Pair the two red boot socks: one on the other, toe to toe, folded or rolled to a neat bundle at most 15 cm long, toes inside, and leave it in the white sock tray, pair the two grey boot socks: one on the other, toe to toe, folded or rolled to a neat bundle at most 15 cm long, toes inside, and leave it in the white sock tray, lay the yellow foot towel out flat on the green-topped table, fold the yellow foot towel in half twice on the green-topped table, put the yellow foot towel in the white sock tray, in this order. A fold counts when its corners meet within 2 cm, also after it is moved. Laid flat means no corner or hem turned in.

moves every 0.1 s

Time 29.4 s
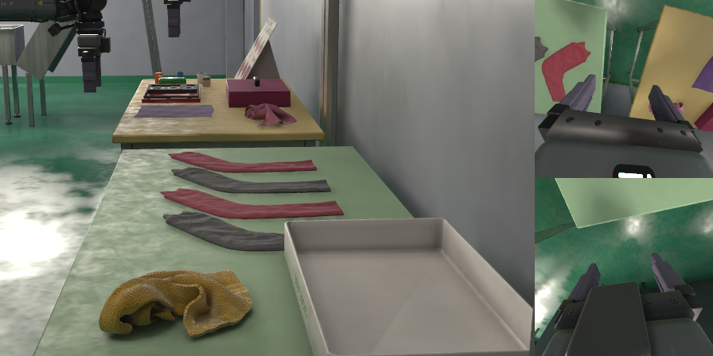C514 R396572760500600500507500400094e313522743 L440544822500600500493500600094e371516871

hold
L501499500500501499500
L504496498501503497500
L509490496502507493500
L516483493503512488500
L520476489504518484500
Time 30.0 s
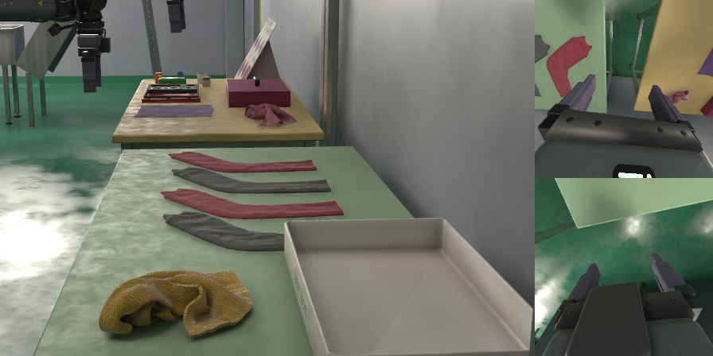C514 R396572760500600500507500400094e313522743 L444540820511599502504497600094e373515873

L522468483505523479500
L523461476507527475500e514493509
L521456468509532472500e517490510
L515454460510537470500
L506456453512542468500
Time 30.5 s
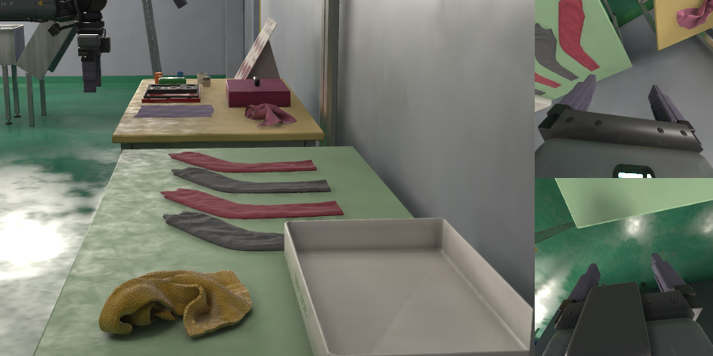C514 R396572760500600500507500400094e313522743 L454520807553585498546474585094e383510878

L494464449514546468500
L482479449516548472500e528475525
L473499456517547477500e529470526
L468516469518546483500e527467528
L464530483519543490500e525464526
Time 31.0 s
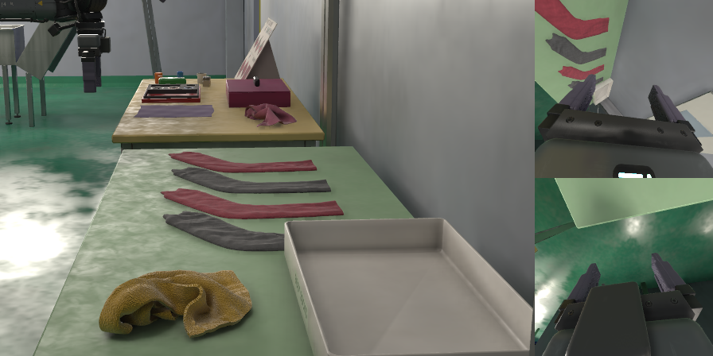C514 R396572760500600500507500400094e313522743 L444511780570555455564424506094e399494892

L463538498520539496500e523460522
L466541512521535501500e521458518
L469540526522531505500e519456515
L474536537522526507500e516456512
L479531546523521509500e514455508
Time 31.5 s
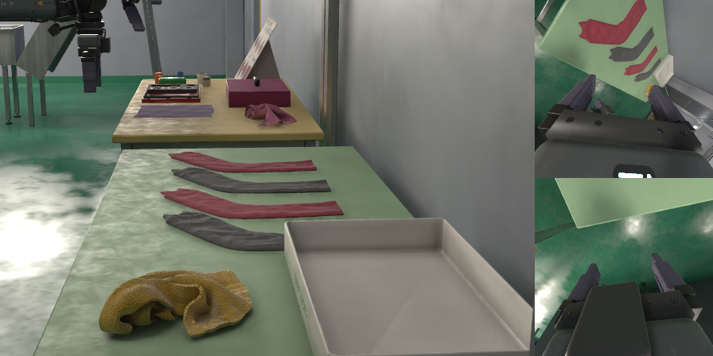C514 R396572760500600500507500400094e313522744 L426532789535577446547436439094e410471902

L484525553523516510500e511456506
L489518558522512510500e508457506
L493512559521508510500e505462504
L495507558520505510500e503465501
L497502553518502509500e502469500
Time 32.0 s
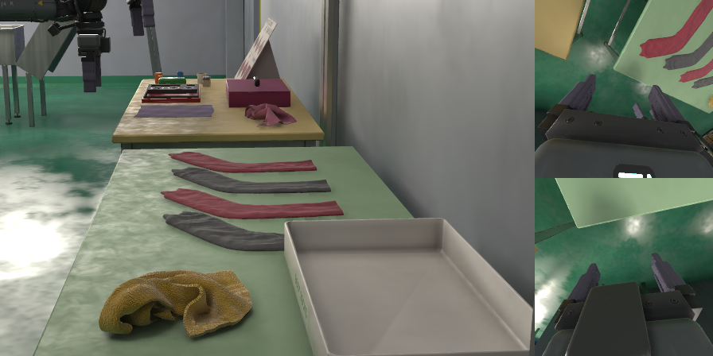C514 R396572760500600500507500400094e313522743 L420541820510597478539476411094e413449905

L498498546515500507500e500474502
L498496537512500506500e500479502
Re500499501 L499496528509500504500e500486500
L500497518506499502500e499491498
Re500502498 L499499508504499502500
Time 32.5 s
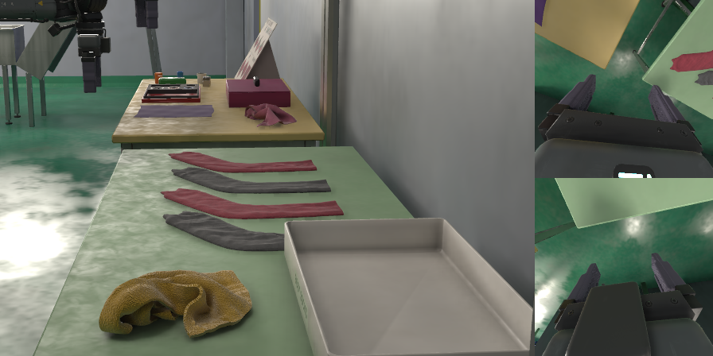C514 R396572760500600500507500400094e313522743 L419540840501600499541499409094e413439906

L500498501
hold
hold
hold
hold
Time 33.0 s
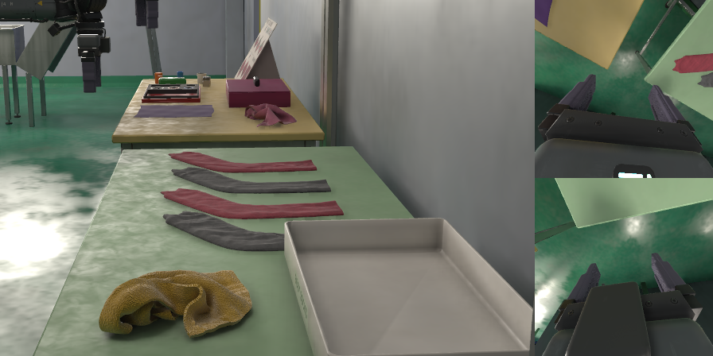C514 R396572760500600500507500400094e313522744 L419539840500600500541501409094e413438905

R503501500499499499500 L500500500
R508502500498498498500
R514504501497497497500
R521505502496496496500
R527506504495494495500e515504502
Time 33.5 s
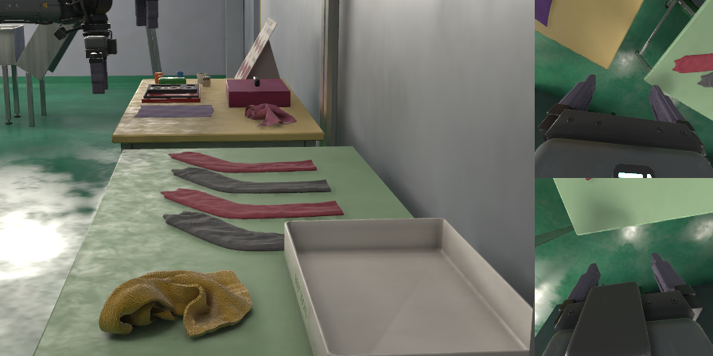C514 R402573760504600496511495401094e317523743 L419539840500600500541500409094e413438905

R534507505494492493500
R540507508493490491500
R546506511493489489500
R552505514493488487500
R556504519493486486500e528503500
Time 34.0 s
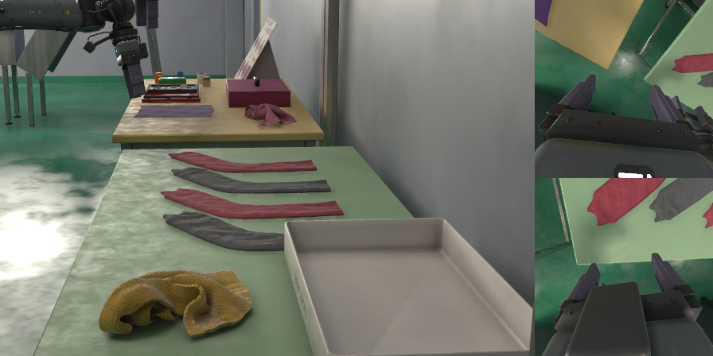C514 R422577764521597486526480405094e331525744 L419539840500600500541500409094e413438905

R559502524494484485500e531501498
R562500529495482484500e535500500
R563499537496480483500e538498501
R561499541498479483500e540496500
R558498544499478484500e541493500
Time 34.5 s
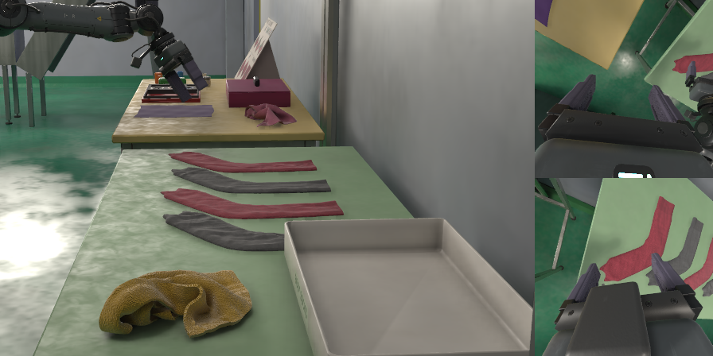C514 R460578783556582490548458423094e352524743 L419539840500600500541500409094e413438905

R553499546500476486500e543490500
R547500545502475489500e544486498
R539502541504475492500e544483497
R532504535504476495500e543479497
R525505527504477499500e543476498
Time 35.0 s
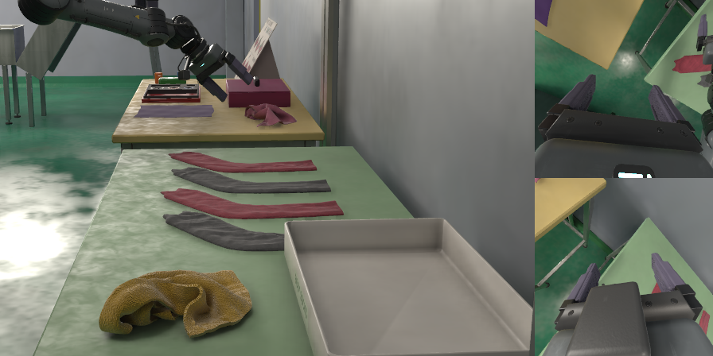C514 R484579806568570522569449448094e376516742 L419539840500600500541500409094e413438905

R519505517505478503500e542472497
R513502509505480507500e540470498
R507497504504482510500e538468500
R502492503503484512500e536466502
R498487503502487512500e534465504
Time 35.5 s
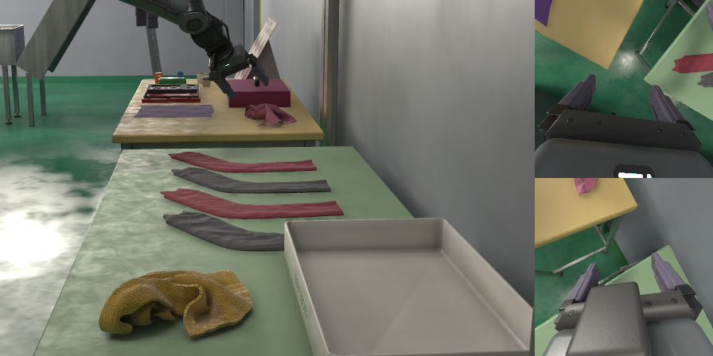C514 R491578811546574549589463473094e398499742 L419539840500600500541500409094e413438905

R495483505499488512500e531464506
R492481505496489512500e529464509
R491480503493490511500e526464511
R491480499491492510500e523464512
R492480493489494510500e520464513
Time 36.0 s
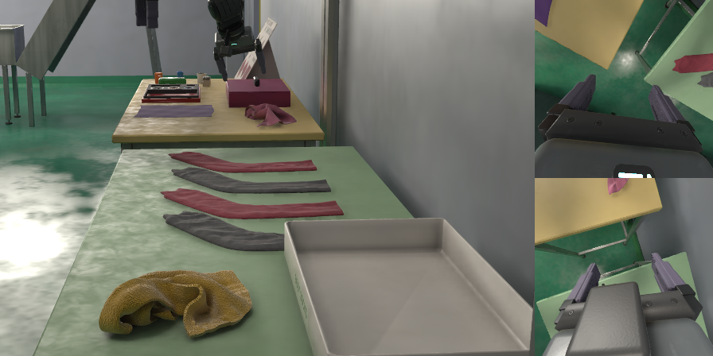C514 R487568812519586548598481494094e413480746 L419539840500600500541500409094e413438905

R494480485488496509500e519464512
R497479479487498508500e515465511
R499478475487500507500e512467510
R500478472487501506500e509469509
R501478470487503505500e508471508
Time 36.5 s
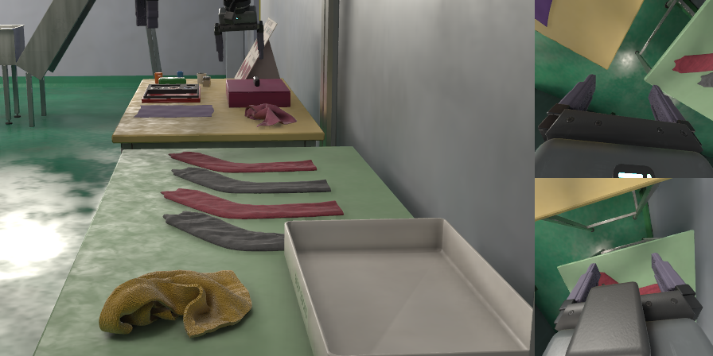C514 R485556800505596526600495499094e420461751 L419539840500600500541500409094e413438905

R503477471488504504500e506474508
R503478472489504503500e504477506
R503479474490505502500e503480504
R502481477492505502500e503482504
R502484482493504502500e502486506
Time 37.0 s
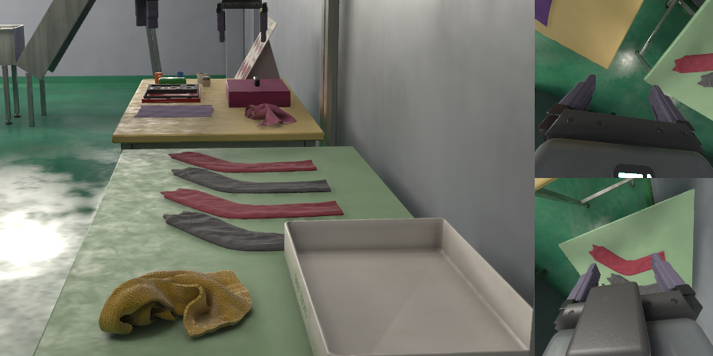C514 R487544785501600506599500490094e422448753 L419539840500600500541500409094e413438905

R502487485494503501500e502488505
R501491489496502500500
R502494494498502500500
hold
R499500500
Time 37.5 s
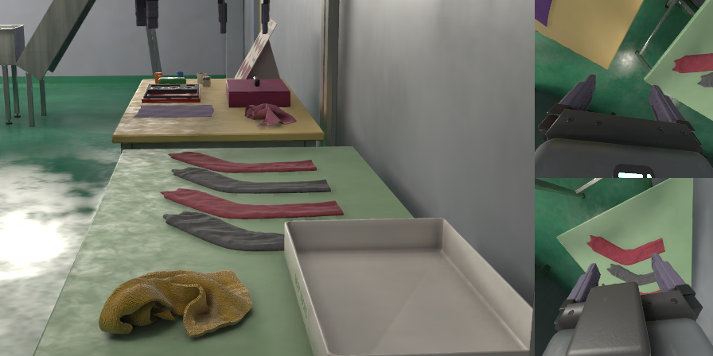C514 R487540780500600500599500486094e423445754 L419540840500600500541500409094e413438905

hold
hold
hold
B501495502
B503487506
